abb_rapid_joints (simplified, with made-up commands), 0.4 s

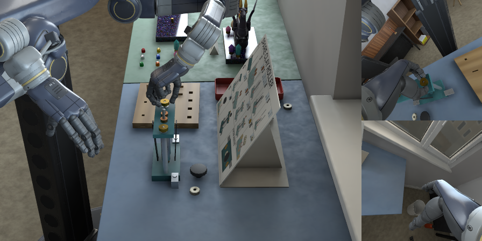R joints 93 93 -40 91 95 -102 1, 362 -470 387, 0 0 -100, 100 0 0, 96, tips 15 -12 123, 21 106 124, 4 106 125, -13 107 122, -28 104 102. L joints 26 89 -84 99 125 -85 -73, 310 16 183, 0 0 -100, 83 55 0, 24, tips 16 -28 124, 23 -67 125, 6 -67 125, -10 -42 56, -22 -42 51. Torso joints 546. Base. Camera 1014 -1256 1100, -38 73 -56, 90 44 -3
T_ROB_R: MoveAbsJ [93.4,93.3,-40.4,90.7,94.9,-102.4,1.1], v10, fine, tool0;
T_ROB_R: g_MoveTo 96.0;
T_ROB_R: Set_thumb [14.9,-12.0,123.1];
T_ROB_R: Set_index [21.1,105.6,124.2];
T_ROB_R: Set_middle [3.9,106.3,125.3];
T_ROB_R: Set_ring [-12.5,106.7,121.6];
T_ROB_R: Set_little [-28.1,104.4,102.2];
T_ROB_L: MoveAbsJ [25.7,89.0,-83.9,98.8,124.9,-85.1,-72.9], v10, fine, tool0;
T_ROB_L: g_MoveTo 23.9;
T_ROB_L: Set_thumb [15.7,-27.9,124.0];
T_ROB_L: Set_index [23.5,-67.0,125.2];
T_ROB_L: Set_middle [6.0,-66.5,125.2];
T_ROB_L: Set_ring [-9.9,-41.6,56.1];
T_ROB_L: Set_little [-21.9,-41.6,50.9];
Set_torso [546.1];
Set_base [0.0,0.0,0.0];

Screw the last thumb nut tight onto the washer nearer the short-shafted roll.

T_ROB_R: MoveAbsJ [93.4,93.1,-40.5,90.6,94.9,-102.3,0.9], v10, fine, tool0;
T_ROB_L: MoveAbsJ [41.7,95.8,-87.6,118.6,111.4,-55.0,-26.0], v200, fine, tool0;
T_ROB_L: Set_thumb [15.7,-27.5,124.1];
T_ROB_L: Set_index [23.4,-66.8,125.2];
T_ROB_L: Set_middle [6.0,-66.6,125.2];
T_ROB_L: Set_ring [-9.9,-41.2,56.0];
T_ROB_L: Set_little [-21.6,-41.6,50.9];
Set_base [-0.1,0.0,0.0];
